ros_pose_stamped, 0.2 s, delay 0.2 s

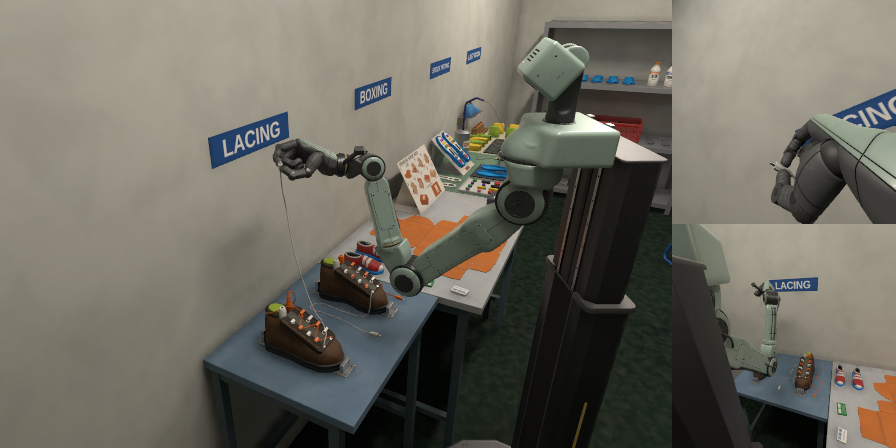R 686 -118 603, 76 60 -25, 63 -58 51, 0, tips 23 43 129, 26 67 131, 8 54 75, -14 51 67. Base. Camera 508 1066 1002, 2 -90 -43, -100 -2 -1
pose: {position: {x: 0.6864, y: -0.1180, z: 0.6035}, orientation: {x: -0.645, y: -0.456, z: -0.612, w: 0.034}}
gripper: {position: 0.0000}
thumb: {thumb_x: 0.0229, thumb_y: 0.0433, thumb_z: 0.1290}
index: {index_x: 0.0257, index_y: 0.0667, index_z: 0.1307}
middle: {middle_x: 0.0082, middle_y: 0.0541, middle_z: 0.0751}
ring: {ring_x: -0.0140, ring_y: 0.0515, ring_z: 0.0673}
base: {forward: 0.0000, left: 0.0000, turn_left: 0.000}

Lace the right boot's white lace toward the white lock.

pose: {position: {x: 0.6787, y: -0.0168, z: 0.6062}, orientation: {x: -0.619, y: -0.499, z: -0.605, w: 0.041}}
thumb: {thumb_x: 0.0242, thumb_y: 0.0490, thumb_z: 0.1273}
index: {index_x: 0.0266, index_y: 0.0587, index_z: 0.1256}
middle: {middle_x: 0.0082, middle_y: 0.0541, middle_z: 0.0750}
ring: {ring_x: -0.0140, ring_y: 0.0515, ring_z: 0.0679}
base: {forward: 0.0002, left: 0.0000, turn_left: 0.000}
